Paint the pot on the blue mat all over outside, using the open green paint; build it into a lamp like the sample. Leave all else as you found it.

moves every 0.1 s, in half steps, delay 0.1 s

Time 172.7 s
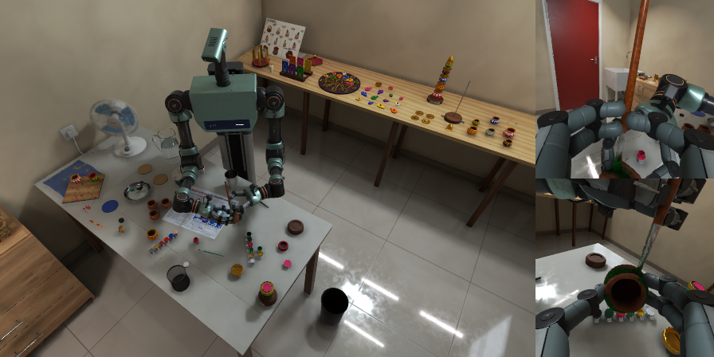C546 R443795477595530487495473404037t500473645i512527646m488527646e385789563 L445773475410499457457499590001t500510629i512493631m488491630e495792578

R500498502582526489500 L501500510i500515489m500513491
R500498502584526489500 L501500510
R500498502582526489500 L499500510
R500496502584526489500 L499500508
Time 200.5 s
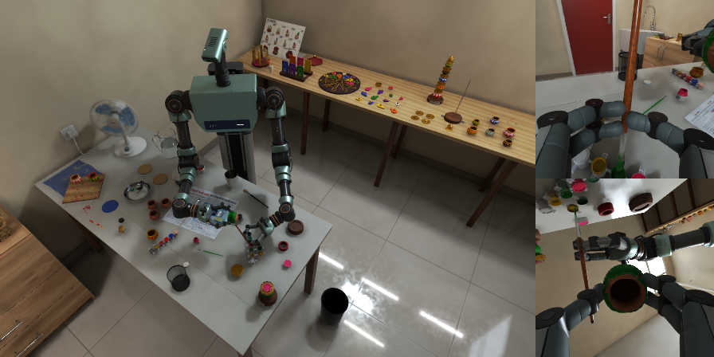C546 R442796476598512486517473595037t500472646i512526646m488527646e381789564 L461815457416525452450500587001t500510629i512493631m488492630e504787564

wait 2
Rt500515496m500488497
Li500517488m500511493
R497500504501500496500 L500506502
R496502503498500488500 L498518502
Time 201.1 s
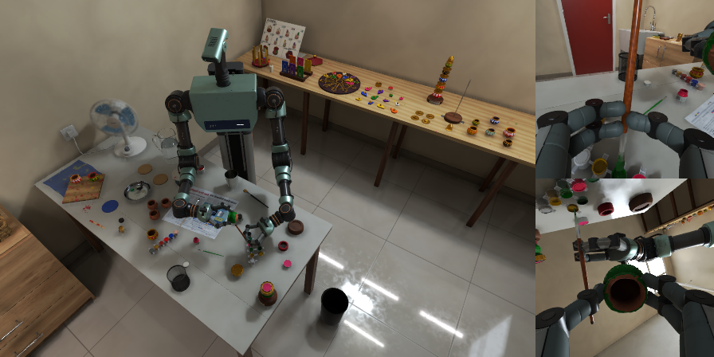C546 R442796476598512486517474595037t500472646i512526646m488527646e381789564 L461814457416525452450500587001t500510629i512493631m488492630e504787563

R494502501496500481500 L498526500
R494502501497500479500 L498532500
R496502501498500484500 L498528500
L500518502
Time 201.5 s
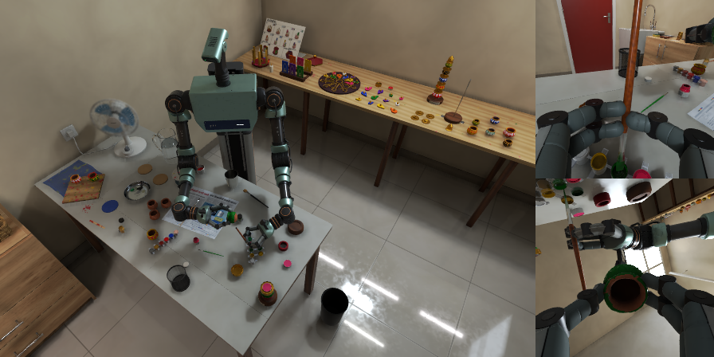C546 R441796476599500486513473595037t500472646i512526646m488527646e380789564 L460820456416524452450500587001t500510629i512493631m488492630e504786562

L500508502
hold
R500498502 L501498504
L501486504
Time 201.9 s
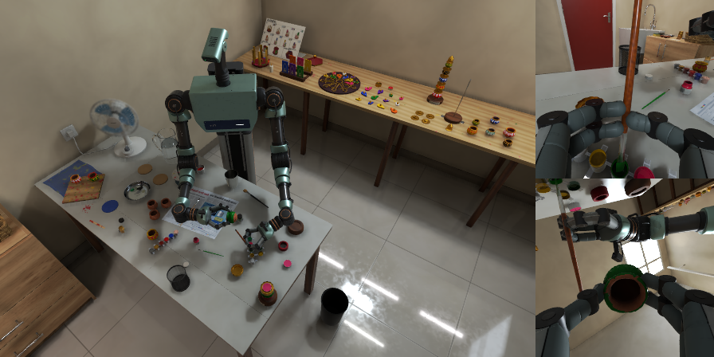C546 R441797477599497486512473596037t500472646i512526646m488527646e380789564 L460822456416524452450500587001t500510629i512493631m488492630e503786561

L502462502
L500434502
L501420506499500504500
L502416512498500512500
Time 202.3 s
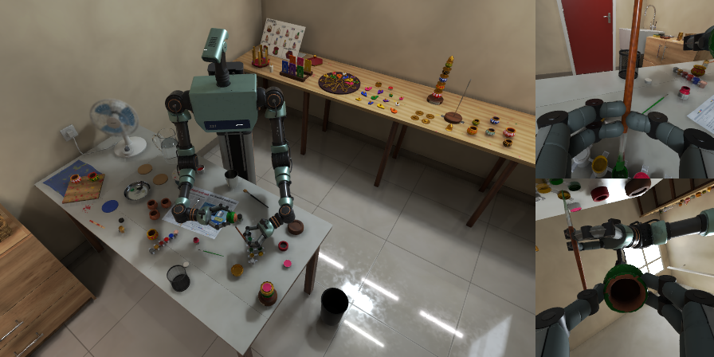C546 R441797476599497486513473596037t500472646i512526646m488527646e380789564 L460815456416525452450500587001t500510629i512493631m488492630e504787563

L504420519499502522500
L507426525500502530500
L509432525499502534500
L508434527499504536500
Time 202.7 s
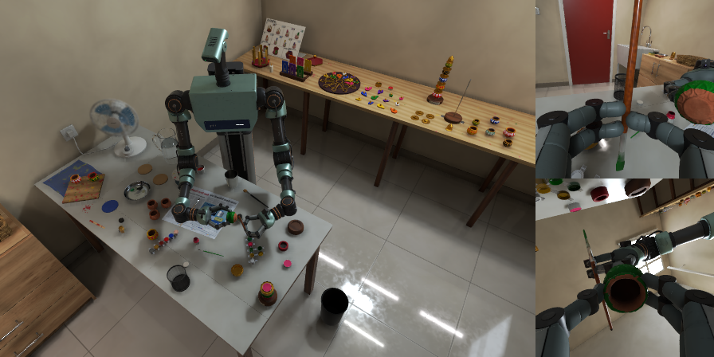C546 R441797477599497486512473596037t500472646i512526646m488527646e380789564 L461800459414515452451494587001t500510629i512493631m488492630e507788567

L506432527499504536500
L506434529499502536500
L506434529501502534500
L506434529501502534500
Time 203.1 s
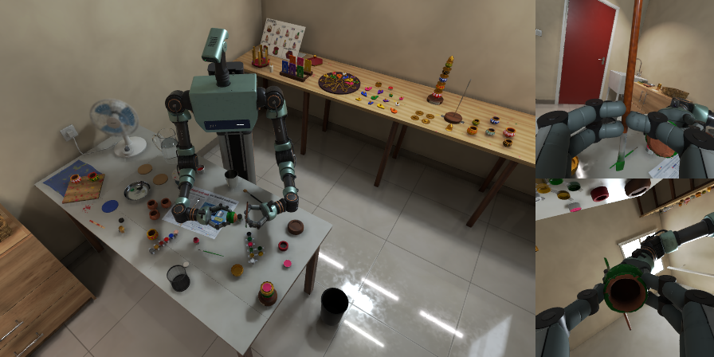C546 R441797476599497486512473596037t500472646i512526646m488527646e380789564 L463783465412490454456480588001t500510629i512493631m488492630e509790572

L489442525502502529500
L459454519503502521500
L449474507505500511500
L462502497
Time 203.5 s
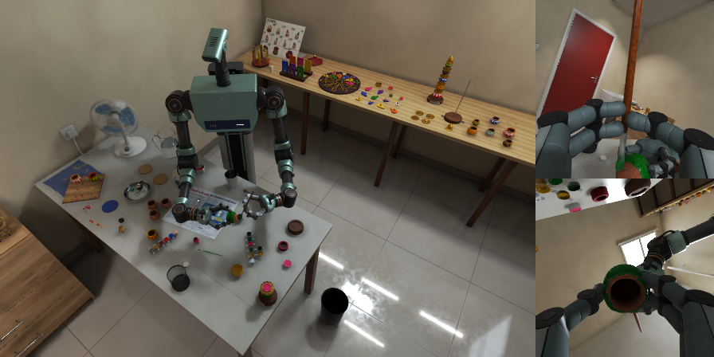C546 R441797477599497486513473596037t500472646i512526646m488527646e380789564 L460771470415473455463470588001t500510629i512493631m488492630e506791576

L483516494502500500500
hold
hold
L500498502t500484487m500510494
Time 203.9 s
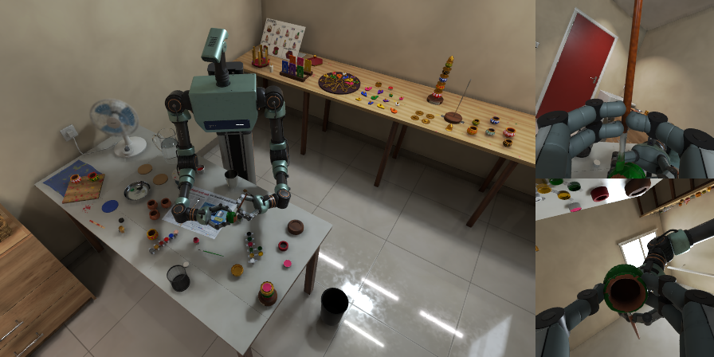C546 R441797476599497486513473595037t500472646i512526646m488527646e380789564 L455772469416472454463467587001t500510629i512493631m488492630e501792576

hold
L495502505
L493512509
R500498502523500497500 L492514511498500500500
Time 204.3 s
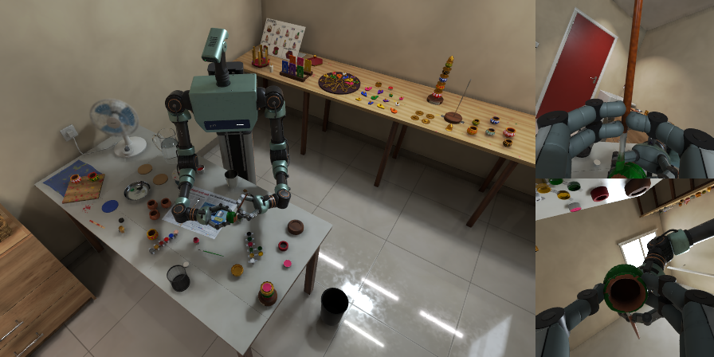C546 R441797476599497486513473596037t500472646i512526646m488527646e380789564 L455773469416472454463467587001t500510629i512493631m488492630e501792576

R500498502564498492500 L497506510
R500496502592498488500 L499500510496500499500
R502496502601498487500 L501498508496500501500
R502496502603496486500 L501498508496500501500t500484488i500516489m500513492
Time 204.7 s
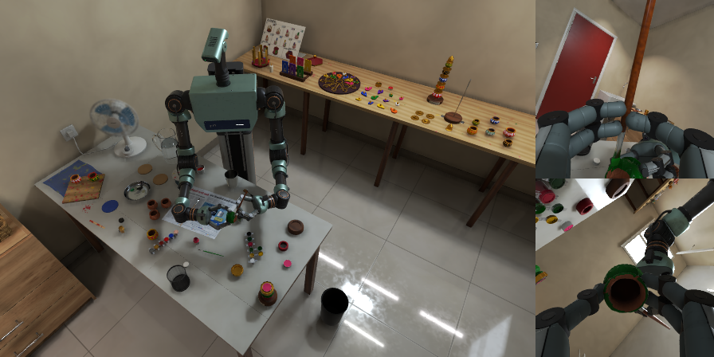C546 R440797477599497486509438578037t500472646i512526646m488527646e380789564 L454774471416472454463469588001t500510629i512493630m488490631e501792577

R502496500603496486500 L501496508496500501500
R500498500605498486500 L499496508496502501500
R500498502603498488500 L499498508496502501500
R500496502603496486500 L501498508496500501500
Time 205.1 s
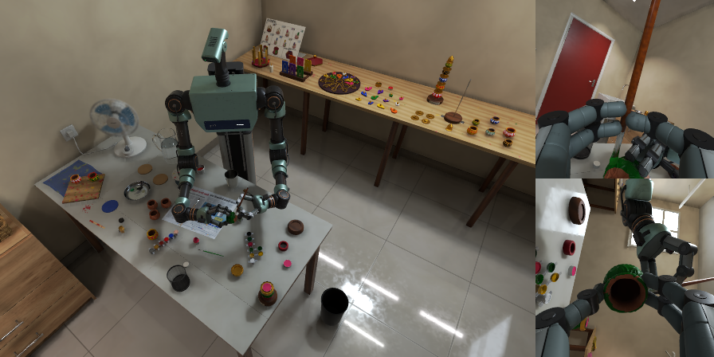C546 R441797477599497486499401513037t500472646i512526646m488527646e380789564 L454774472416469455463472589001t500510629i512494630m488490631e501792578

R500496502603496486500 L501496508496500499500
R500498502603498488500 L499496508496500499500
R502498502605498488500 L499498508496500501500
R502498502603496486500 L499498508496500501500
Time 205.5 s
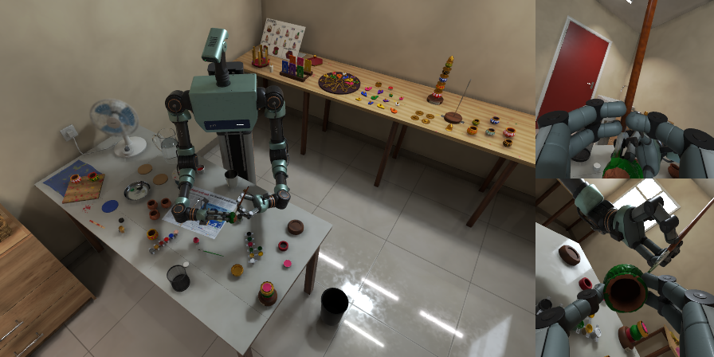C546 R440797477599497486489420441037t500472646i512526646m488527646e380789564 L454774473416468457463475590001t500510629i512493630m488490631e501792578

R500496502603496486500 L501498508496500501500
R500498500603498486500 L501498506496500501500
R500498502603498488500 L501498506496502501500
R502498502603496486500 L499498506494502499500
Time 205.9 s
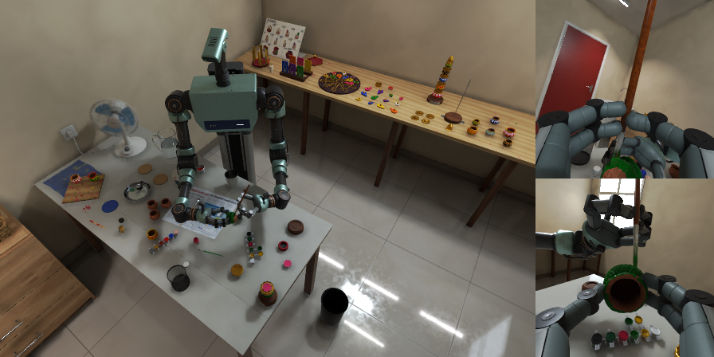C546 R441797476599497486486485402037t500472646i512526646m488527646e380789564 L455774474416466458464477590001t500510629i512493630m488490631e501792579

R500498502603496486500 L499498506494500499500
R500498502603498488500 L499498506496500501500
R500496502605498488500 L501500508496500501500
R500496502603496486500 L501500508496500501500
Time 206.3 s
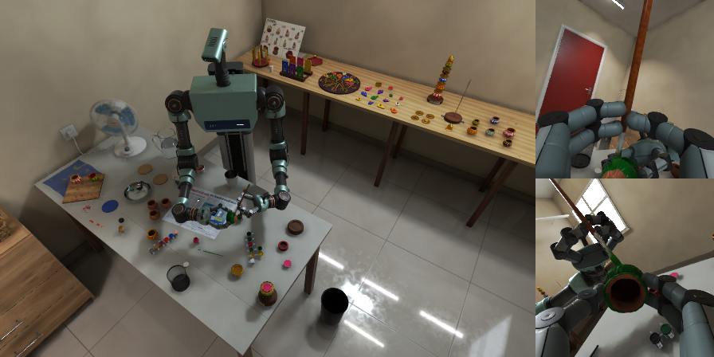C546 R441797476599497486490550414037t500472646i512526646m488527646e380789564 L455774475416464459464481591001t500510629i512493630m488491631e501792578

R500498502601496485500 L501500506496500501500
R500498502603498486500 L499500506496500501500
R502498502603498488500 L499500506496500499500
R502496502603496488500 L499500508496500499500
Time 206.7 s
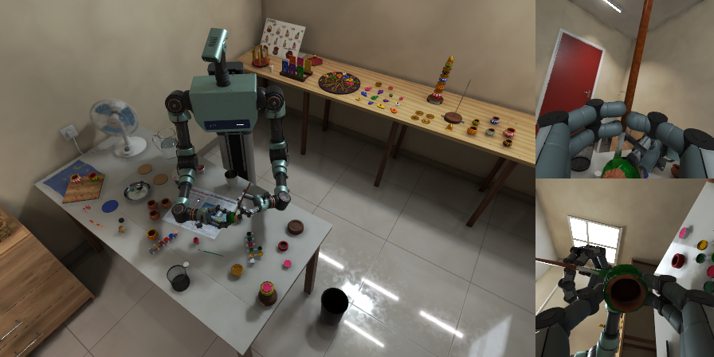C546 R440797476599497486501598482037t500472646i512526647m488527646e380789564 L455774476417462461464483592001t500510629i512493630m488491631e501792579

R500496502603496486500 L501500508496500501500
R500496502605498486500 L501502508496500501500i500515490m500514491
R500498500605498486500 L499502508496502501500
R502496500603496486500 L499500508496502499500
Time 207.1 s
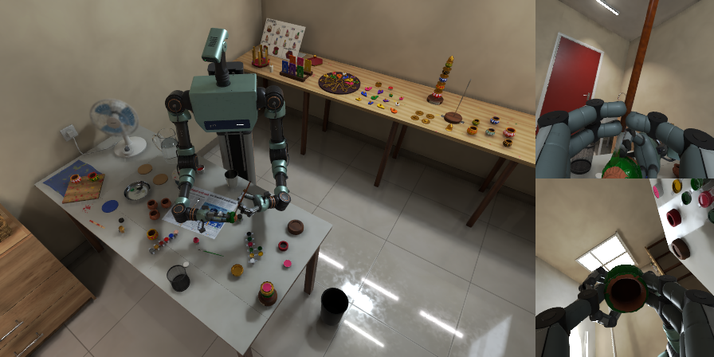C546 R440797477599497486510583555037t500473646i512527647m488527646e380789564 L455774477417460462464486592001t500510629i512494630m488490631e501793579

R502496500603496486500 L501500508496500499500
R502496502582498489500 L503496510496500499500
R500496502541498495500 L507486511
L522478501502500500500
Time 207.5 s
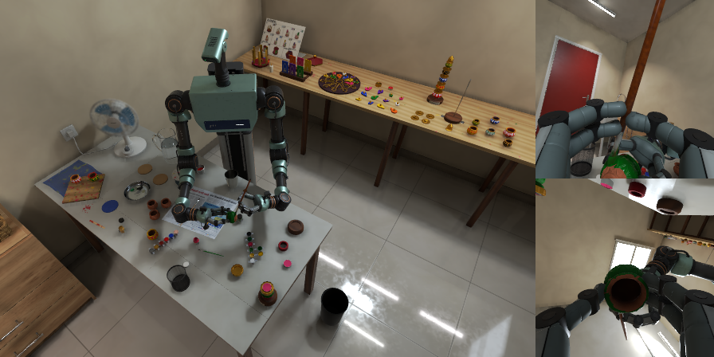C546 R441797477599497486515526595037t500473646i512527647m488528646e380789564 L455774478417459463464490593001t500510629i512494630m488490631e501793579

R500498502500500500500 L543476482506500501500
L546496470509500493500
L531528466509496481500
R500500502498500500500 L510550467510494471500
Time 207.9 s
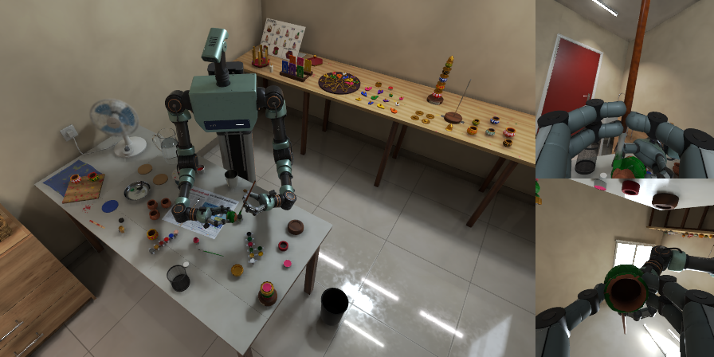C546 R441796477599497486514522597037t500473646i512527647m488527646e380789564 L463772475416462462464487592000t500510629i512493630m488491630e508791577

R498498502492500501500 L496560467511494465500
R500496502491500505500 L490562466509494463500
R502496502495500509500 L490564466509494465500
R502496502499500508500 L490562466509494465500
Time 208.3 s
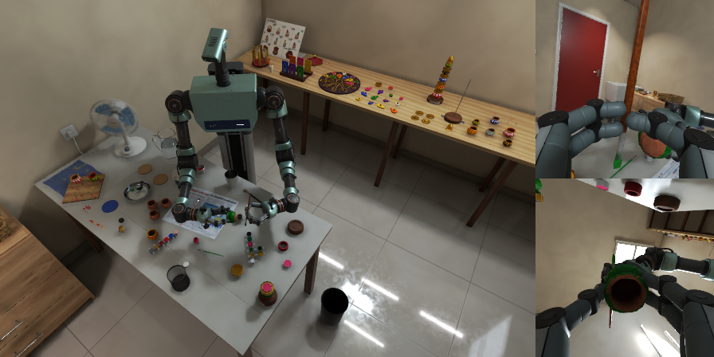C546 R441797476599498486514526596037t500473646i512527647m488527646e380789564 L463785467411486457458490590000t500510629i512493630m488491630e509790572

L490562466509494463500
L490564466509494463500
L492566471508494467500
L493568479508496473500
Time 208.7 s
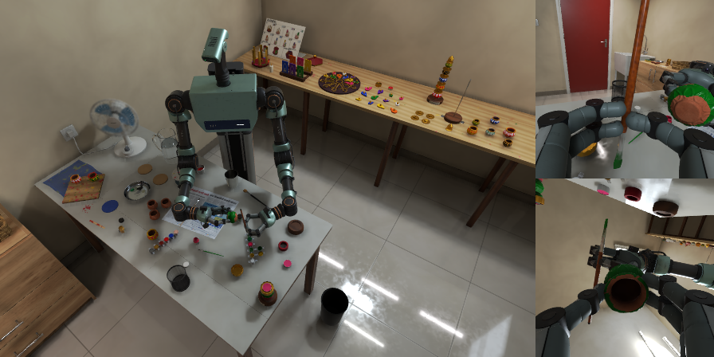C546 R441796476599502486513527596037t500473646i512527647m488527646e380789564 L461800460413512453452497588000t500510629i512493630m488491630e506788567

L495566489504498484500
L498548498
L500522502
hold
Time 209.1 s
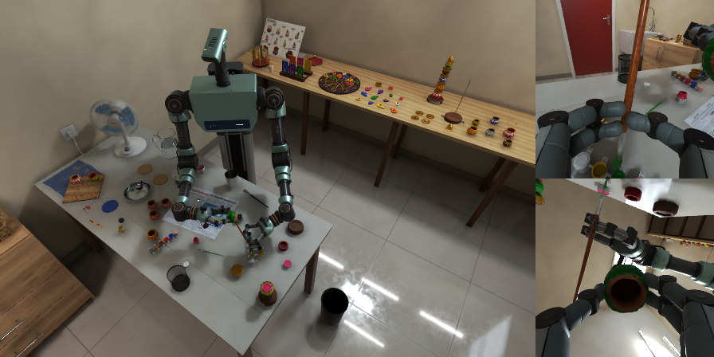C546 R441796476599501486513527596037t500473646i512527647m488527646e380789564 L460814456416524452451500587000t500510629i512493630m488491630e504787563

hold
L500498502
hold
hold
L497510504
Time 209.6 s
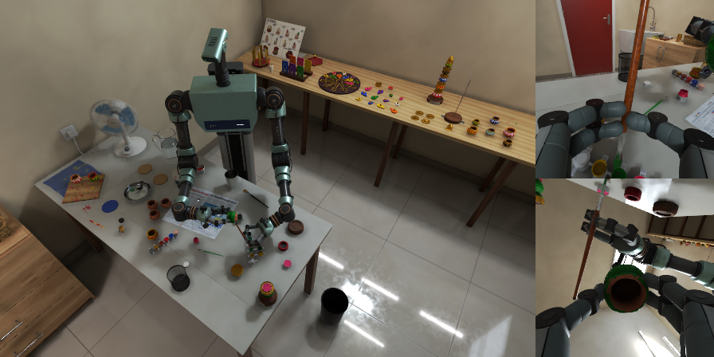C546 R441796476599501486513527596037t500473646i512527647m488527646e380789564 L460814456416524452450500587000t500510629i512493630m488491630e504787563

L495524505
L495530505
L498530502
L500522502
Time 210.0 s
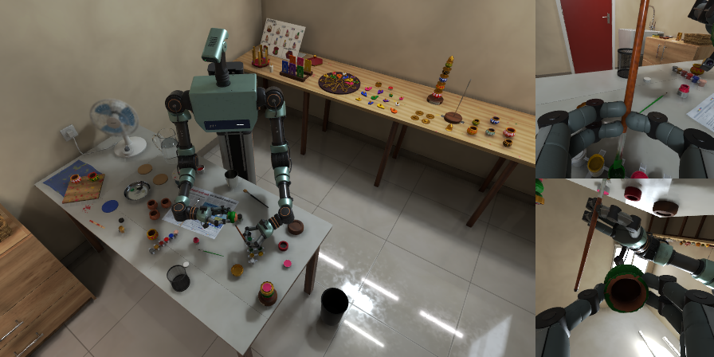C546 R441796476599501486513527596037t500473646i512527647m488527646e380789564 L459820457416524452451500587000t500510629i512493630m488491630e503787562

L500514502
hold
L499502504
L501492504
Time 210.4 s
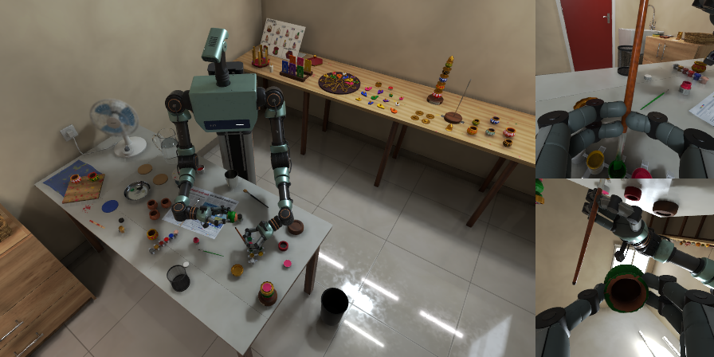C546 R441796477599501486513527596037t500473646i512527647m488527646e380789564 L459822457416524452450500587000t500510629i512493630m488491630e503786561

L502476502
L500448502
L499426506
L502416512497500508500
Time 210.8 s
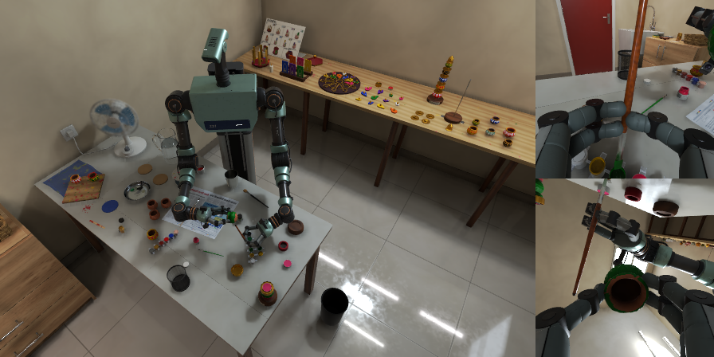C546 R441796476599501486513527596037t500473646i512527647m488527646e380789564 L459817457416524452450500587000t500510629i512493630m488492630e503787563

R499498504 L503416521494502517500
L506426529493504525500
L507430535490506531500
L509432540490506533500
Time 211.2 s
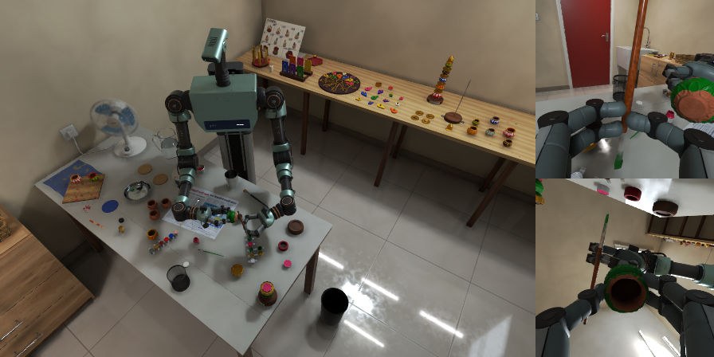C546 R441796477599501486513527596037t500473646i512527647m488527646e380789564 L460798461413511453452497588000t500510629i512493630m488492630e506789568

L509432540490506533500
L509432540488506533500
L507434539487508535500
L505434539487508535500
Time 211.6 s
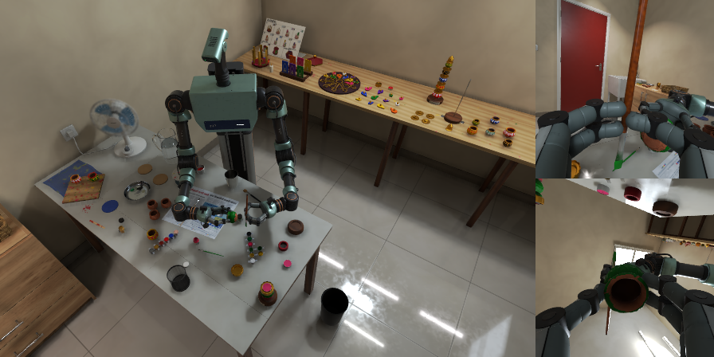C546 R441796477599501486513527596037t500473646i512527647m488527646e380789564 L462785468411489456456493590000t500510629i512493630m488492630e509790574

L501436538490506533500
L479448538489504523500
L457466535488502515500
L460494525491502507500
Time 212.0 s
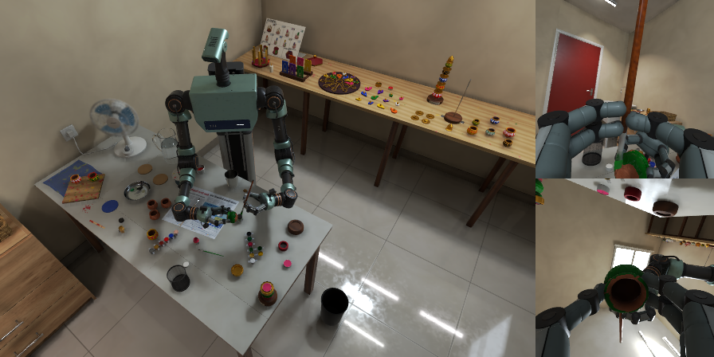C546 R441796477599502486513527596037t500473646i512527647m488527646e380789564 L460771477414465462462492592000t500510629i512493630m488492630e508792579

L478516517494502503500t500484489i500515491m500513491
L491518509
L499506504500500500500
hold
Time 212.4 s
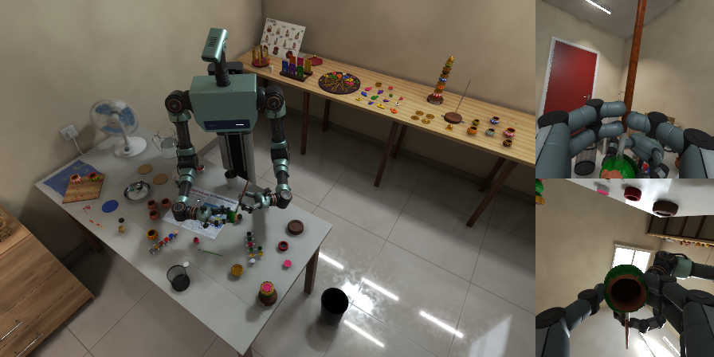C546 R441796477599501486513527596037t500473646i512527647m488527646e380789564 L456773480415461464463495593000t500510629i512493631m488492630e502793581

hold
L496508499
R500498502494500501500 L497518496
R500498502459500507500 L497514494502500500500
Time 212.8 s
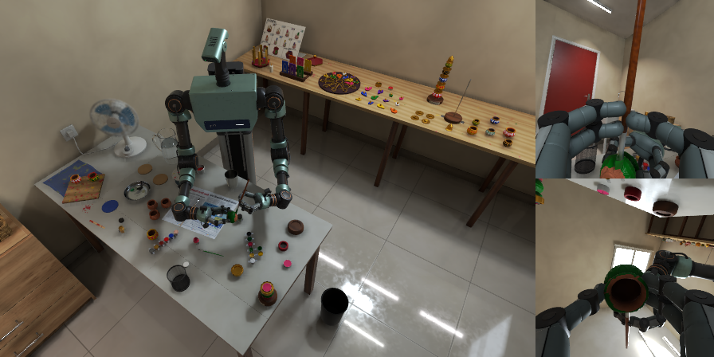C546 R441797477599502486513527595037t500473646i512527647m488527646e380789564 L456774480415462464463494593000t500510629i512493631m488492630e502793581

R502496502420498509500 L497504496504500499500
R502496502399498513500 L499496496506500499500
R502496502397498512500 L499494496
R502498502395498512500 L499496496504500499500
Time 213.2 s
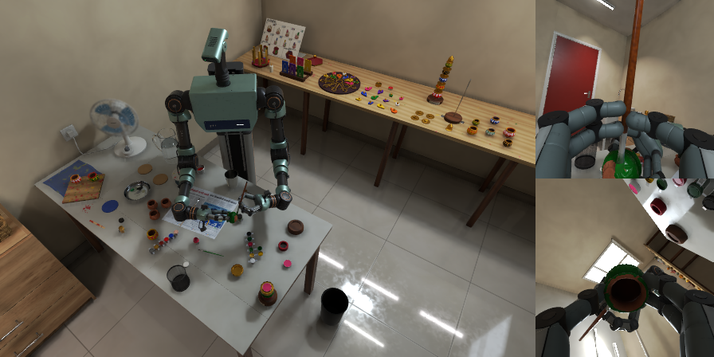C546 R441796476599502486508575565037t500473646i512527647m488527646e380789564 L456775478415464463463491593000t500510629i512493631m488492630e502793580

R500498502393498514500 L497496496506500499500
R500498502397498514500 L499494496506500501500
R499498504395498514500 L498494498504500501500
R500498502395498512500 L498496498504500501500
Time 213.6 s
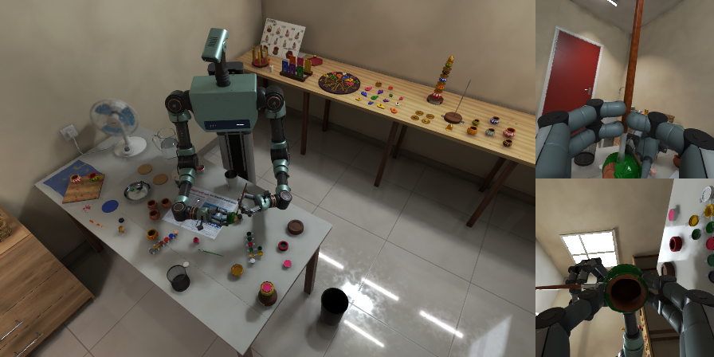C546 R441796476599502486497600495037t500473646i512527647m488527646e380789564 L455775477414466461463488592000t500510629i512493631m488492630e502793579

R500498502395498512500 L498496498506500499500
R500498502395498514500 L498496498
R500498502395498514500 L498496498504498501500
R502498502395498512500 L499498496506498501500
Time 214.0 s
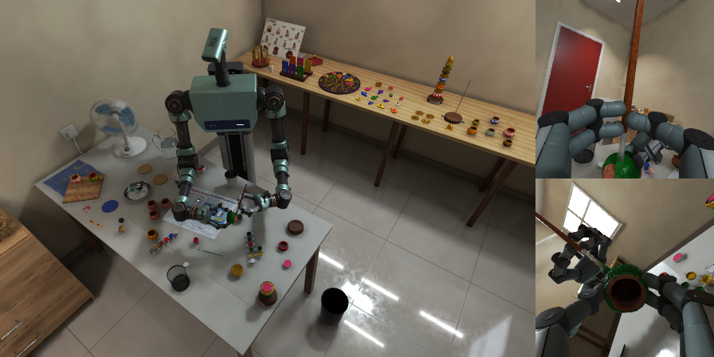C546 R441797476599502486488567427037t500473646i512527647m488527646e380789564 L455775476414468460463485592000t500510629i512493631m488492630e502792579

R500496502397498512500 L498498498506500499500
R500496502395498512500t500514495i500487496m500488497 L500498498504500499500
R500498502395498514500 L500498498504500501500
R502498502397498514500 L498498498506500501500
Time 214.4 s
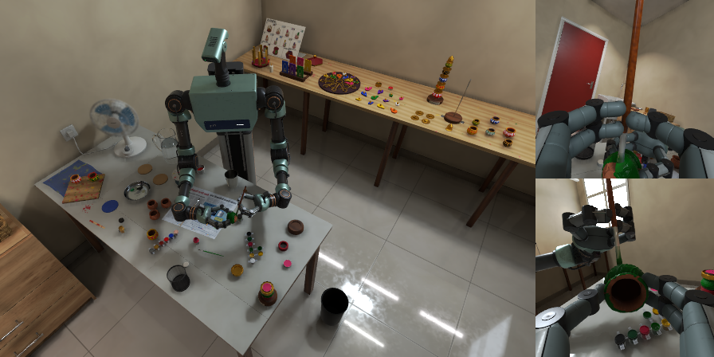C546 R441796476599502486486506401037t500473646i512527647m488527646e380789564 L455775475414470458463481591000t500510629i512493631m488492630e502792579

R501498504397498512500 L498498498506500499500
R499498504395498512500 L498498498506500499500
R500498502397498512500 L498498498
R500498502395498514500 L499498496504500501500
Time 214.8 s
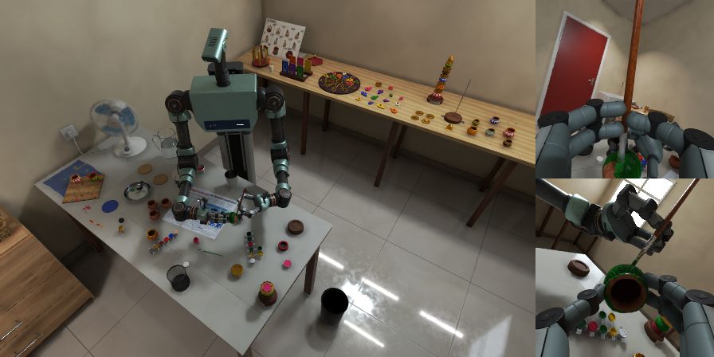C546 R441796477599502486492428431037t500473645i512527646m488527646e380789564 L455775474414472457463477590000t500510629i512493631m488492630e502792579

R500498502397498512500 L499500496506500499500
R500498502397498512500 L499500496506500499500t500484488i500516489m500512492
R502496502395498514500 L498498498504500501500
R502496502393498514500 L496500497504500501500
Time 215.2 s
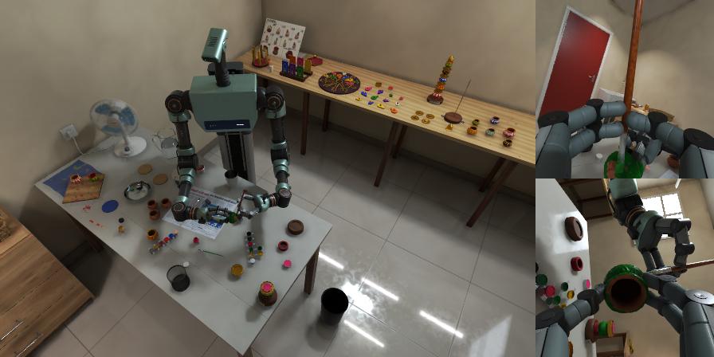C546 R441797477599502486502400500037t500473645i512527646m488527646e380789564 L455775473414475456463474589000t500510629i512493631m488492630e502792578

R502498502397498512500 L497500496506500499500
R500498502397498512500 L499498496
R500496502397498512500 L499498496504500501500
R502496502397498512500 L499500496506500501500
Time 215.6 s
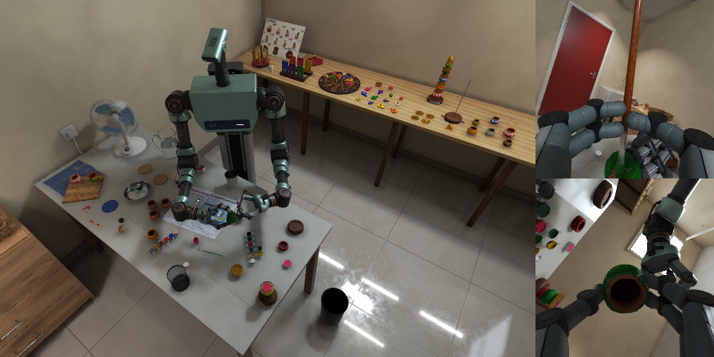C546 R441797476599502486511429570037t500472645i512526646m488527646e380789564 L455775472413477456463471588000t500510629i512493631m488492629e502792578

R502496502403498513500 L499500496
R502496502438500508500 L499496496502500500500
R499498504478500501500 L501492496m500511494
R497500504505500491500 L506494501497496510500
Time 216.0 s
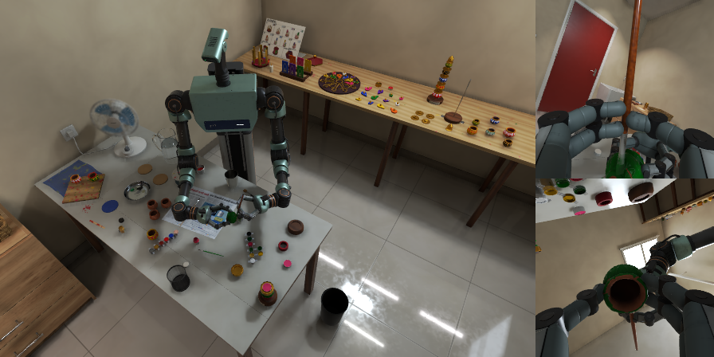C546 R441796476599502486514477596037t500472645i512526646m488527646e380789564 L455775470413479455463468587000t500510629i512493631m488492629e502792577

R496502501516500484500 L509500507492494517500
R496502501521498481500 L509506509491496521500
R496500501521498483500 L509504509491496521500
R496502501521498481500 L511504508491496521500
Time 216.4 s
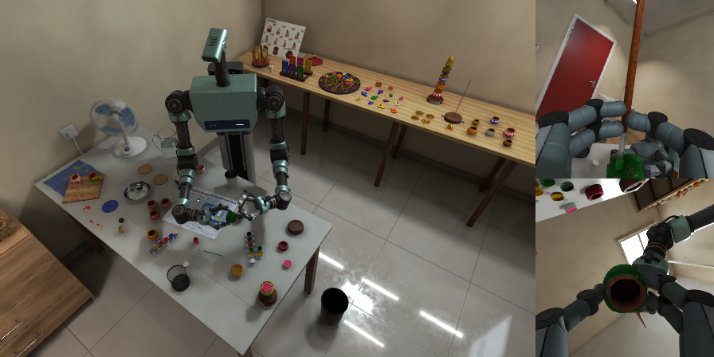C546 R440797477599492486510465593037t500472645i512526646m488527646e380789564 L457775471418466454464467588000t500510629i512493631m488492630e502792578

R496502501519498482500 L509504507493498519500
R496500501512498489500 L505502505496500514500
R498498502
R500498502
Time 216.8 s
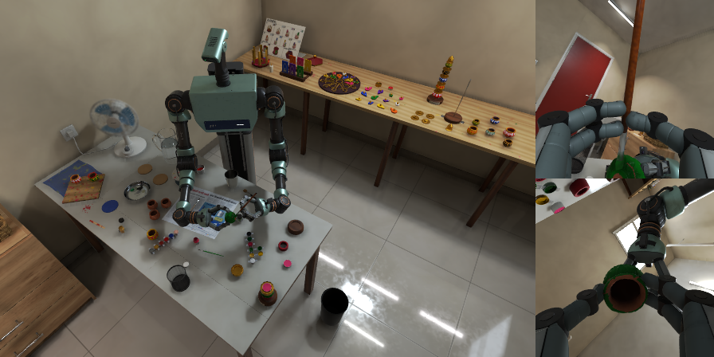C546 R439797476598484486505454589037t500472645i512526646m488527646e379788562 L458776472423455454467467588000t500510629i512493631m488492630e500792578

R500498502500500500500 L499498504
R500498502502500498500
R500500502509498491500 L503502504497500508500
R498502502514496486500 L507506505494500517500
R496502501509498481500 L507510505497500524500
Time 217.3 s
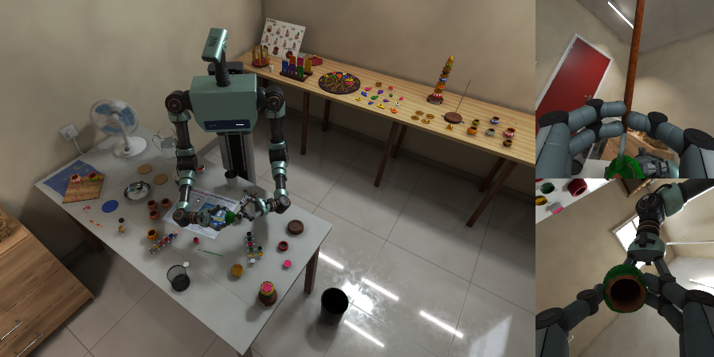C546 R439797476598483486504453588037t500472645i512526646m488527646e379788562 L459776472424454454467467588000t500510629i512493631m488492630e500792578

R494502501501500478500 L505514505503498525500
L499514508504498517500
R499498504507498495500 L491510509
R501498504541486493500 L491504507
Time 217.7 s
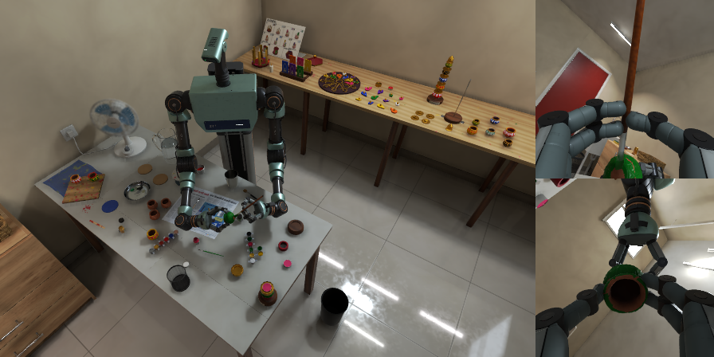C546 R438798476594470486496449586037t500472645i512526646m488527646e380787559 L460779473432443454472462588000t500510629i512493631m488492630e497792577

R502496502576474490500
R504494501594468488500 L497500504
R504496501599468487500 L497498504
R504496503601468487500
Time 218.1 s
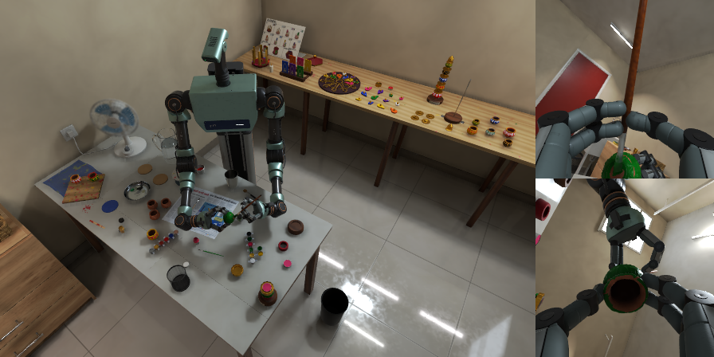C546 R438798476594469487483422560037t500472645i512526646m488527646e380787558 L459780474433442454472462588000t500510629i512493631m488492630e496792578

R504496503599468487500 L497498504
R504496503599468487500
R502496502599468487500 L497498504
R502498502599468487500
